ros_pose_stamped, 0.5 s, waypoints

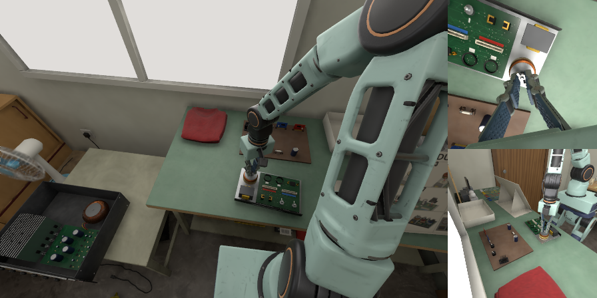R 402 81 71, 0 0 -100, -46 89 0, 13. Base. Camera -4 143 697, 62 7 -78, 11 -99 0
pose: {position: {x: 0.4023, y: 0.0806, z: 0.0709}, orientation: {x: 0.235, y: -0.972, z: 0.001, w: 0.000}}
gripper: {position: 0.0129}
base: {forward: 0.0000, left: 0.0000, turn_left: 0.000}

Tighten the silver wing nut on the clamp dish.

pose: {position: {x: 0.4021, y: 0.0806, z: 0.0717}, orientation: {x: -0.084, y: -0.996, z: 0.001, w: 0.001}}
gripper: {position: 0.0000}
base: {forward: -0.0004, left: -0.0009, turn_left: 0.000}
